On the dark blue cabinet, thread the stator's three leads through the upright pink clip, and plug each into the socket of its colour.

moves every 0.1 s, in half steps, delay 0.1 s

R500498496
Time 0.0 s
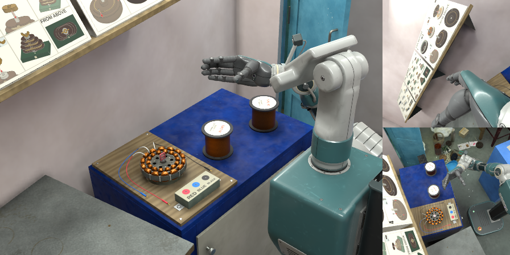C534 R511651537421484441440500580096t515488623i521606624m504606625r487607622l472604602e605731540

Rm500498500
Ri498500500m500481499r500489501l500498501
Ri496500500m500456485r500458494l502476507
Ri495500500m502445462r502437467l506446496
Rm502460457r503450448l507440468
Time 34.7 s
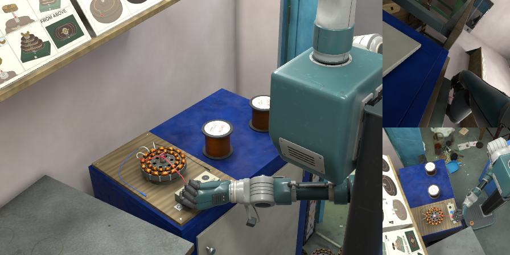C534 R484734520428511568431494428000t517538606i519552608m507545562r490543556l478542551e614712493

R496496500496500495500t500499500i500501500
R496496500493500496500
R497496501493498496500t500498500i500502500
R497496501494498494500t500497500i500503500
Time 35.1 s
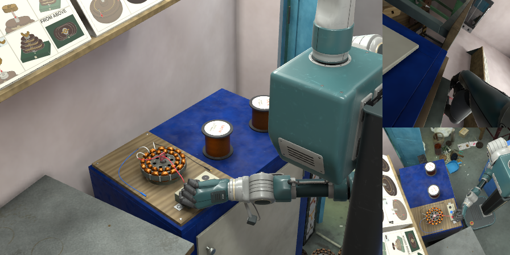C534 R484734519428516568431494428000t518537606i519553608m507545562r490543556l478542551e614712497

R497496501492500493500t500494500i499507500m500499502r500499501l500499501
R498498499492500493500i499507499m500499506r500499502
R500498496494500494500t500498500m500499509r500498506l501498505
R506492490496500495500t500501501m500499507r500499504l501499504
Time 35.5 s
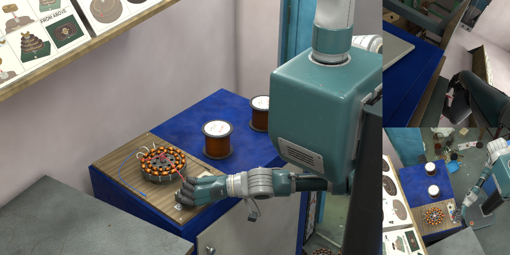C534 R484734520429523567431494428004t517532606i518559608m507544565r490543557l478541552e615713504

R511482486496500495500t500501500m499500505r500498506
R513466487490504494500t500501500m499500503r500499505l500499504e510498522
R506450490483510490500r500499503l500499504
R491448499476512486500i500499500m500500502r500500502
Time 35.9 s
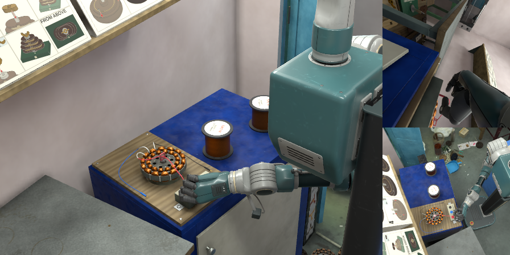C534 R486730518431529566430493429005t517533606i518562608m506543573r490540564l479540556e616713508

R474456505471512483500t500502500i500497500
R451474512470514480500t500502499i500498499m500501500
R433490518470514480500t501507497i501494497m500501498r500500498l501500498
R424496522469512482500t500500499i500499500m500501500r500500501l501500500e392510533
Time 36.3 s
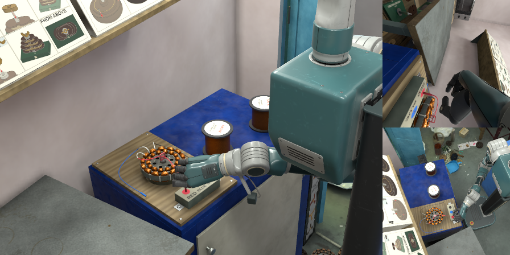C534 R481722519443550565422490438002t518534606i518560608m506543574r490540566l478539559e605715513

R425498525469512482500t501503498i501495498m500500499r500500499l500500499e389498557
R424500527471514483500t499498502i499501502m500500502r500500501l500500501e388488566
R426500523471514483500t500501501i500498500m500500501e394478565
R432504520471512483500t499498502i499503502e405472562
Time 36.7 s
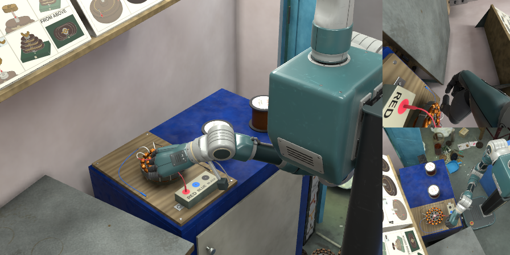C534 R466723525458570557414489449000t518537604i519556606m506544573r490540565l479539558e581716522

R441514516473510484500e421468558
R462534512476510486500e448474544
R481550508478510487500e474486517
R492562505479508488500
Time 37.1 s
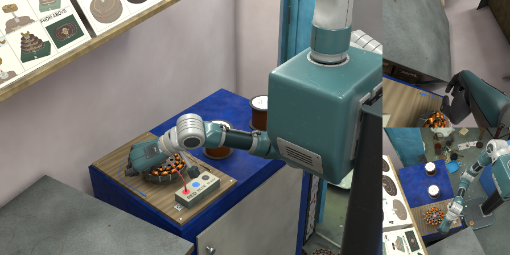C534 R454727529472585545409492460001t517536606i518559608m506544574r490540566l479539559e565710534

R495560501481508489500
R497540501
R498514499497502498500
R501500498
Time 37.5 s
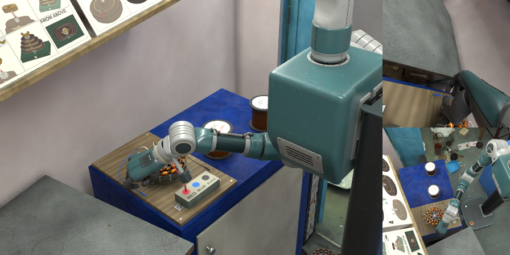C534 R453739530482592535406495466001t517535606i518559608m506544574r490540566l479539559e563709532

hold
hold
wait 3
R502498497
hold
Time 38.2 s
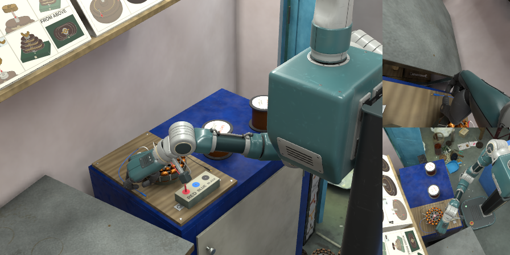C534 R453739530482592535406495466001t517535606i518559608m506544574r490540566l479539559e563709532

hold
hold
R498516499
R498532499500498500500
R499530497
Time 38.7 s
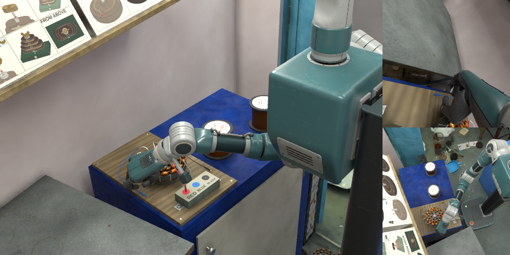C534 R453740530482592535406495466001t517535606i518559608m506544574r490540566l479539559e563709532

R501520498
hold
hold
Rt500503500i500497500
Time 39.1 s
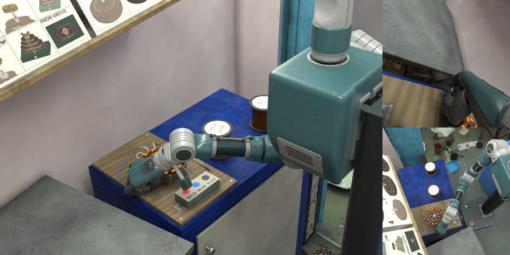C534 R453745530482592535406495465001t517536606i518559608m506544574r490540566l479539559e564710532

Rt501505500i501495500
Ri501495500
Rt500503500i501495500
Rt500498500i500499499
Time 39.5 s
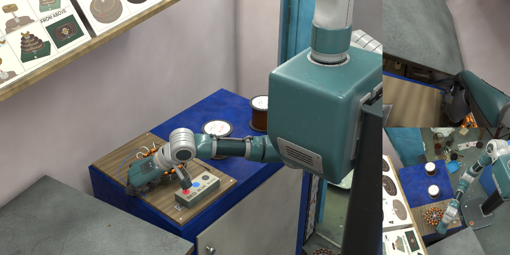C534 R453745530482592535406494465000t518540606i519555608m506544574r490540566l479539559e564710532

Rt500500498i500498498m500500499r500500499l500500499
Rt500503497i500497497m500500497r500500497l501500497
Rt500502499i500497499
R499500497t500502499m500500497r500500497l501501497
